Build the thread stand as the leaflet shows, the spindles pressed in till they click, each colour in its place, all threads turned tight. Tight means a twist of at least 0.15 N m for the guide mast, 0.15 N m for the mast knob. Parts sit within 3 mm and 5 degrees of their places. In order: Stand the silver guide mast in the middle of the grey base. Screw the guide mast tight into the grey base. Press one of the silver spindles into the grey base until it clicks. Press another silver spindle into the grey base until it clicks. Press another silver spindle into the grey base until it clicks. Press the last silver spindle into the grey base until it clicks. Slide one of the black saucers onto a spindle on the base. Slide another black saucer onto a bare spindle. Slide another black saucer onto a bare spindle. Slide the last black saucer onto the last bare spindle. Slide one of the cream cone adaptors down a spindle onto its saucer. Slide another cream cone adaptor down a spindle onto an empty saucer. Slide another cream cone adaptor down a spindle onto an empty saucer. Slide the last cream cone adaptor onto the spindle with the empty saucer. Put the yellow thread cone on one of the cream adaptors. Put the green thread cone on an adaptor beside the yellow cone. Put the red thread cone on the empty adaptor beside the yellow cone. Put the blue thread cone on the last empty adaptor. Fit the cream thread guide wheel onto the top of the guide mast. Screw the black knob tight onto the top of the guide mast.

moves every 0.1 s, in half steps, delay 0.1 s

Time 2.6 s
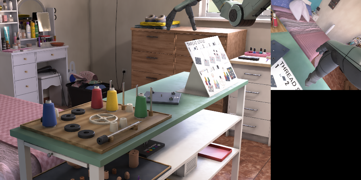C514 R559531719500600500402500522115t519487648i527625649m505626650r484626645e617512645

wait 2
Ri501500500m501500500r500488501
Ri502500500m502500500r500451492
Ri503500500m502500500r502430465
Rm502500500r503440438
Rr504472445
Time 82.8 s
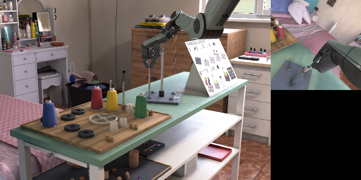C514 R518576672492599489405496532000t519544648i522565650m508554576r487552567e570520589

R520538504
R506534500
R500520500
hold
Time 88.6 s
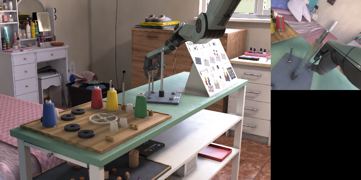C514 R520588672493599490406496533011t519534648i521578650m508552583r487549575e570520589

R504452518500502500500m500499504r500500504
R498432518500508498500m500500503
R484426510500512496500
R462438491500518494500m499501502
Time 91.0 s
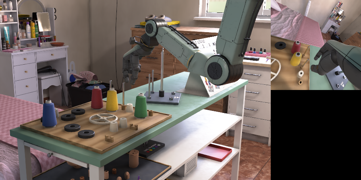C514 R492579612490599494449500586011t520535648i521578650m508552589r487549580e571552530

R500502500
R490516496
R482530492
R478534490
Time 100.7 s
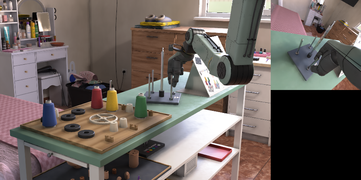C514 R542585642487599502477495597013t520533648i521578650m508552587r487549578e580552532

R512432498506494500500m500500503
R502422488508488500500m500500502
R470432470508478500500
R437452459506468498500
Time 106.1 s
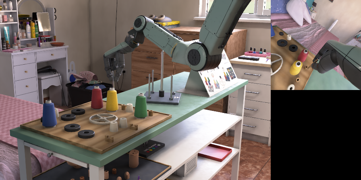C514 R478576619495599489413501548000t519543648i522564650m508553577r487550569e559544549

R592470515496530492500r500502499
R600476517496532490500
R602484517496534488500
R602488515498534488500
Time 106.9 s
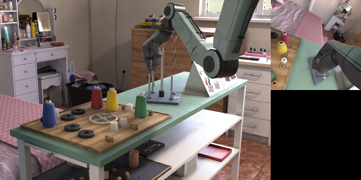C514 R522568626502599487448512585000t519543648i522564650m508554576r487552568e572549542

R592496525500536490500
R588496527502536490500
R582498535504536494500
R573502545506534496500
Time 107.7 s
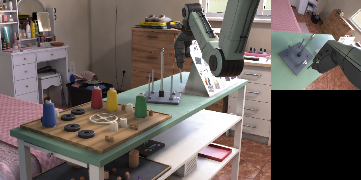C514 R550570651497600495501505600000t519543648i522564650m508554576r487552568e576548547

R491526580516524510500
R487530568514520510500
R487534552510516508500
R486538536508510506500
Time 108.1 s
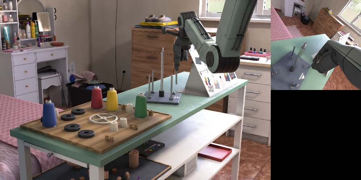C514 R547576664490599503514499599000t519543648i522564650m508554576r487552568e574546552

R492538520506506504500
R498534506504502502500
R500522500
hold
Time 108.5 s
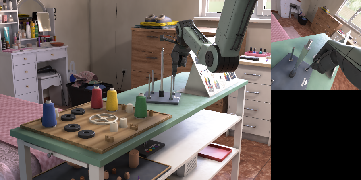C514 R546582667489599506516496599000t519543648i522564650m508554576r487552568e574546552

hold
hold
R498502500
R498504500t503513496r499500499
R498504502
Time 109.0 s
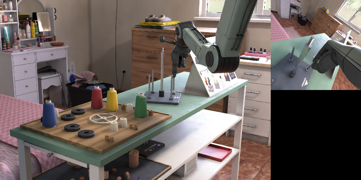C514 R546583667489599506516496599000t519543648i522564650m508554576r487552568e574546552

R498504502
R498506500
R500506500
hold
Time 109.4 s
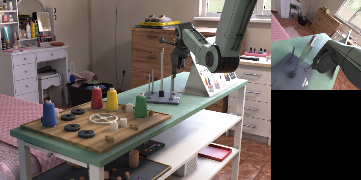C514 R546584667489599506516496599000t520543648i522564650m508554576r486552567e574546552

hold
hold
R500504498
R500508498
R500510500
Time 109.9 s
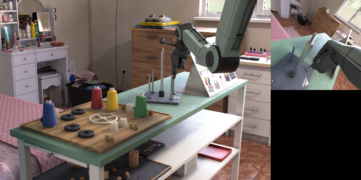C514 R546585667489599506516496599000t520543648i522564650m508554576r486552567e574546551

R500508500
hold
hold
hold
R500502500t503516495i503484494
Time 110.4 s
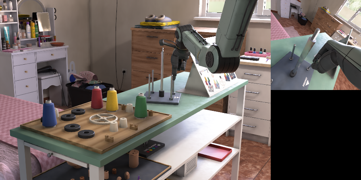C514 R546586667489599506516496599000t520543648i522564650m508554576r486552567e574547551

R502504500
R502506498
R502506498i502483493
R502508498
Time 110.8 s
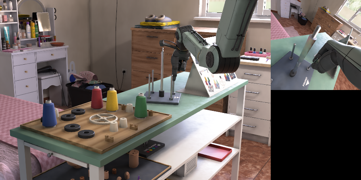C514 R546588667489599506516496599000t520543648i522564650m508554576r486552567e574547551

R500510498
R500514498
R500518498
R500520498
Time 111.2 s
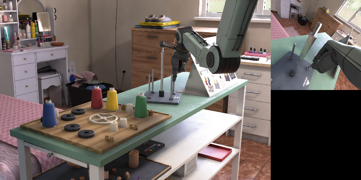C514 R546588667488599507516495599000t520543648i522564650m508554576r486552567e575547551

R500522496
R502522496
hold
R500520496
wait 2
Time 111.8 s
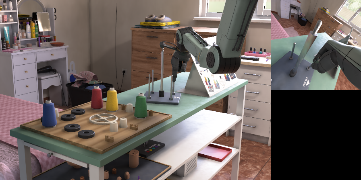C514 R546589667488599507516495599000t520543648i522564650m508554576r486552567e575547550

R500514496
R500506498
R500502500
R500496500
hold
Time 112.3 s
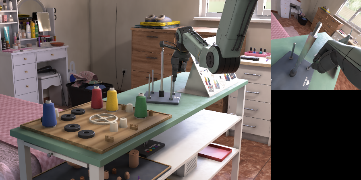C514 R546588667489599506516496599000t520543648i522564650m508554576r486552567e575547551

hold
R500496498
hold
R500498500t501508497i501492497
R500500498t500499500i500499500
R500502498i500501500
hold
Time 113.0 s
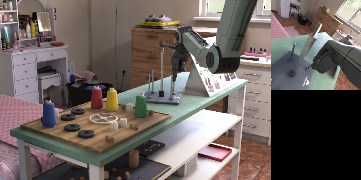C514 R546588667489599506516496599000t520542648i522565651m508554576r486552567e575547551

Rt500499500i500500499
Ri500501500
Rt500495500i499505500m500500501r500500501
Rt500492500i498513499m500501504r500498506
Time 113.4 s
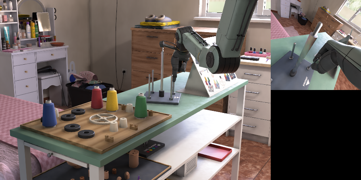C514 R546588667489599506516496599004t519538648i522569650m508554577r486552568e575547551

Rm500500506r501497508
Rt500496500i499507500m500499509r501497508
Rt500500501r501499506
R506486500m500500503r500500504
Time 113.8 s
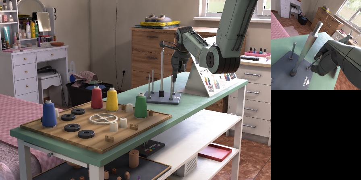C514 R546588667489599506516496599013t519533648i520578650m508553585r487548577e575547551

R514466498m499500503r500500503
R522454488502496498500t500501500
R526454476502492496500
R524460470502490494500m500500502
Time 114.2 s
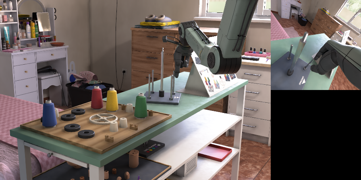C514 R551580664490599507513494599012t519534649i520578650m508553588r487548580e576548549

R516466468502488496500
R508478476502492498500
R502490490
hold
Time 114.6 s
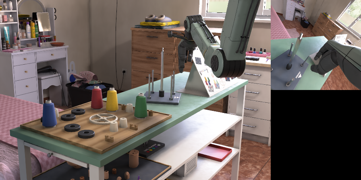C514 R553574659492599508508492599012t519534649i520578650m508553589r487548580e578549545

hold
hold
Rt500498500i500503501m500500502
Rt500487502i500514503m499502516
Rt500471502i502527502m498514540
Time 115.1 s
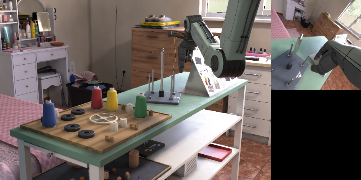C514 R553575659492599508508493599014t519533649i521580651m508552591r487548580e578549545

Rt500460499i505534499m498549554
Rt500467497i509532497m499563543
Rt500479496i507521497m502554519
Ri505510498m503530502
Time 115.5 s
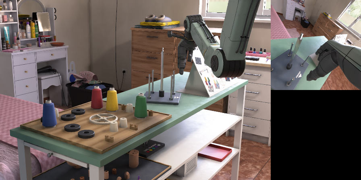C514 R553575659492599508508493599102t519492649i527620650m506606650r487548580e578549545

Rt500497499
Rm501505499
Rt500503501i501500500m500499500
R498492484502496500500t500508501i500496501m500495500
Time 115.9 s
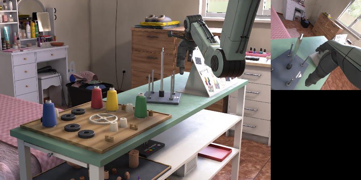C514 R553575659492599508508493599115t519488648i531625649m508625650r487548580e578549545

R491482460504490498500t500511501i500493501m500492500
R483474438504484498500t500512500i500491500m500490500
R477474422502480498500t500511500i500490500m500490500
R469480412500474496500t500510500i500490500m500489500
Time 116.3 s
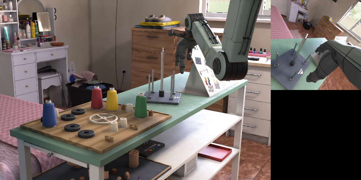C514 R550570649492599510498490599096t519500649i531616650m508615650r487548580e579552535

R459486407500470496500i500490500m500489500
R449494407498468496500t500506500i500490500m500495500
R441498411496464496500i500496500m500495500
R433500415496462496500t500499500i500501500m500499500
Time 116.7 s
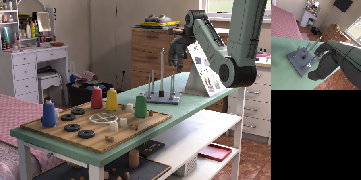C514 R541568628494599509475490596075t519509649i530603650m508604650r487548580e582553522

R427504421496462498500t500504500i500499500m500497500r500500499
R425506425496462498500t500501500i500499500r500501500
R425506429496462498500t500503500m500498500
R423506429496462498500t501510500i500495500m500494500r500500498
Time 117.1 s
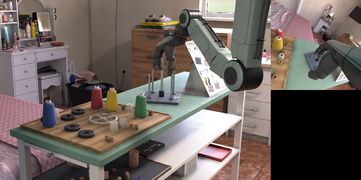C514 R525568611495600506449492586071t519512649i530603650m508601650r487549579e583554517

R423508431498462498500t500499500i500498500m500501500r500499500
R423508431498462498500t500497500m500501500
R423508431496462500500m500503500
R423508433498462500500
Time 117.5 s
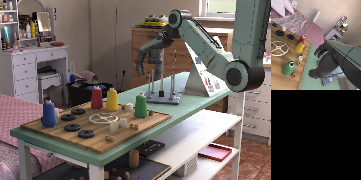C514 R506570593496600503424495565070t519512649i530600650m508601650r487548579e583554517

R423508433498462500500
R423508431498462500500
R425508431498460500500
R425508429498460502500
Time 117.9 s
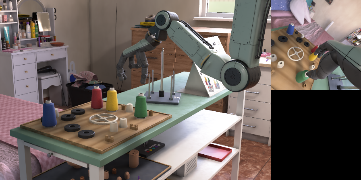C514 R491572580497600502410496543071t519511649i530601650m508601650r487548579e579554519

R425508429498462502500
R425508429500462502500
R425510429500462502500
R427512427500462500500
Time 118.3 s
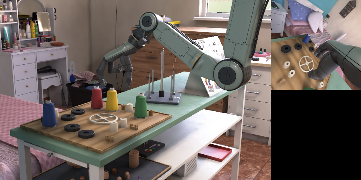C514 R475574564497600501401496515071t519511649i530601650m508601650r487548579e572553522

R429516427498464500500
R433518429498466502500
R443522435500468502500
R455526443498474500500
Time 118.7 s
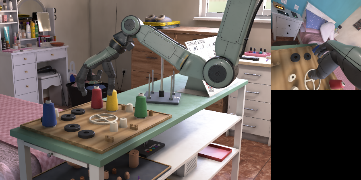C514 R460577548497600501401497488071t519511649i530601650m508601650r487548579e564551524

R465530452498480500500
R478534464498486500500
R490534476498492500500
R496524486
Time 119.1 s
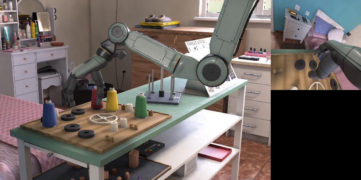C514 R454584539498600500403498475071t519511649i530601650m508601650r487548579e561551523

R500510496
hold
hold
R500504498
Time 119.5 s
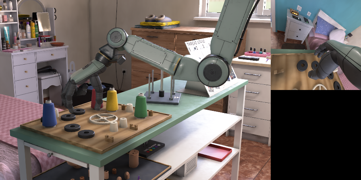C514 R454587537498600499403498474071t519511649i530601650m508601650r487548579e561551523

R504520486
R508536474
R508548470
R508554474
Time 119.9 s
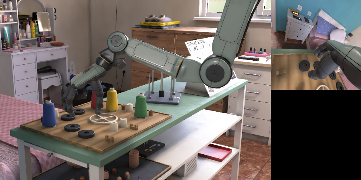C514 R455594533498600499403498474071t519511649i530601650m508601650r487548579e565552521

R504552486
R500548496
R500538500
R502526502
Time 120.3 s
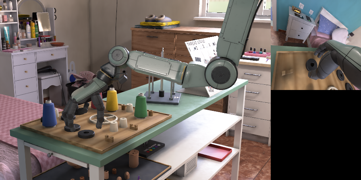C514 R455604531498600499403498474071t519511649i530601650m508601650r487548579e567552520

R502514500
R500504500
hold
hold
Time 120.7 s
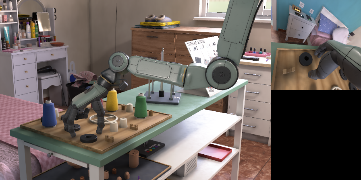C514 R455606531498600499403498474071t519511649i530601650m508601650r487548579e567552520

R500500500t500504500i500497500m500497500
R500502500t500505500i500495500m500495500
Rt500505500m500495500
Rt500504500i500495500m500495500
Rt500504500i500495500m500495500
